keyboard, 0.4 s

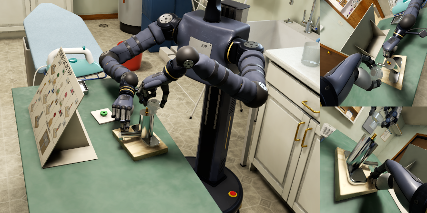R -79 884 1351, -5 85 -52, -7 -53 -85, 0, tips 15 48 121, 24 51 126, 6 51 125, -10 41 63, -21 40 57. L 22 712 1260, 0 100 0, 96 0 -27, 41, tips 17 -17 125, 24 -74 126, 6 -73 125, -10 -43 55, -22 -42 51. Camera 919, 3 50 87, 100 -6 0

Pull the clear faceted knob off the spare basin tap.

L> d35 f58 s94 q21 x15 thumb 0 4 1 index 0 -1 0 middle 0 -3 1
